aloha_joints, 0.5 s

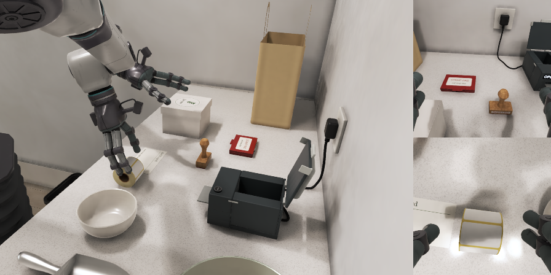R joints -45 137 45 122 -93 71 14, 440 -225 74, 24 -24 -94, -54 -84 8, 94, tips 0 -58 146, 12 54 147, -12 53 147. L joints 110 27 -106 105 -156 30 -6, 616 -110 183, 67 -67 -31, -71 -71 0, 126, tips 0 75 146, 12 -74 147, -12 -74 147. Torso joints 271. Camera 282 -865 474, 45 76 -47, 87 -49 4
[1.916, 0.471, -1.852, 1.840, -2.723, 0.521, -0.106, 1.00, 0.000, 0.075, 0.146, 0.012, -0.074, 0.147, -0.012, -0.074, 0.147, -0.780, 2.395, 0.779, 2.128, -1.619, 1.234, 0.240, 0.74, 0.000, -0.058, 0.146, 0.012, 0.054, 0.147, -0.012, 0.053, 0.147, 0.271]

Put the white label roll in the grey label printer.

[1.915, 0.471, -1.852, 1.840, -2.724, 0.521, -0.105, 1.00, 0.000, 0.075, 0.146, 0.012, -0.074, 0.147, -0.012, -0.074, 0.147, -0.791, 2.402, 0.772, 2.127, -1.632, 1.222, 0.251, 0.47, 0.000, -0.043, 0.146, 0.012, 0.032, 0.147, -0.012, 0.030, 0.147, 0.271]
